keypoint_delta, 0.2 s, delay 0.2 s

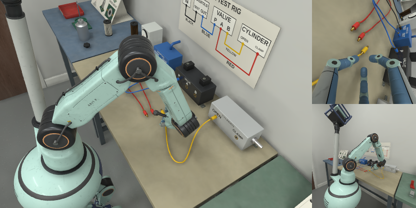R 77 868 741, -21 65 73, 73 -38 56, 30, tips 0 -23 146, 20 11 146, -20 11 146. Base. Camera 924, 2 73 68, 100 -2 0

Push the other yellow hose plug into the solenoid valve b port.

R491514541496498499488501497t500500500i500500500m500500500
